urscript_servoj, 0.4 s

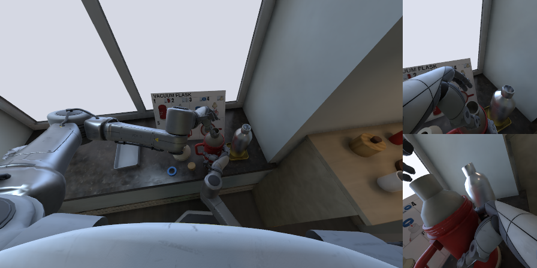R joints -11 0 -41 91 -76 -52 157, 515 -44 99, 81 39 -44, 43 -90 -1, 94, tips 9 -6 133, 26 106 136, 7 104 136, -10 103 133. L joints 54 42 -79 131 13 -72 122, 523 -33 286, 3 -56 -83, -100 -6 0, 70, tips 12 -8 134, 26 -94 136, 7 -94 135, -10 -44 71. Torso joints 657. Base. Head 3 54. Camera 127 5 771, 58 3 -81, 5 -100 0
servoj([-0.1855, 0.0037, -0.7151, 1.5804, -1.3256, -0.9133, 2.7440]) # right
rq_move(23) # right
set_thumb([0.009, -0.006, 0.133]) # right
set_index([0.026, 0.106, 0.136]) # right
set_middle([0.007, 0.104, 0.136]) # right
set_ring([-0.010, 0.103, 0.133]) # right
servoj([0.9410, 0.7308, -1.3759, 2.2902, 0.2248, -1.2549, 2.1208]) # left
rq_move(82) # left
set_thumb([0.012, -0.008, 0.134]) # left
set_index([0.026, -0.094, 0.136]) # left
set_middle([0.007, -0.094, 0.135]) # left
set_ring([-0.010, -0.044, 0.071]) # left
set_torso([0.657])
set_base([0.000, 0.000, 0.0000])
set_head([0.0541, 0.9433])

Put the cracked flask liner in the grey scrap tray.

servoj([-0.1854, 0.0043, -0.7154, 1.5794, -1.3287, -0.9133, 2.7468]) # right
rq_move(59) # right
set_thumb([-0.005, 0.034, 0.132]) # right
set_index([0.025, 0.094, 0.139]) # right
set_middle([0.006, 0.087, 0.135]) # right
set_ring([-0.010, 0.098, 0.133]) # right
servoj([0.9004, 0.7179, -1.4004, 2.2469, 0.1688, -1.2169, 2.1200]) # left
rq_move(105) # left
set_thumb([0.012, -0.014, 0.134]) # left
set_index([0.025, -0.091, 0.136]) # left
set_middle([0.007, -0.091, 0.135]) # left
set_base([0.000, 0.000, 0.0002])
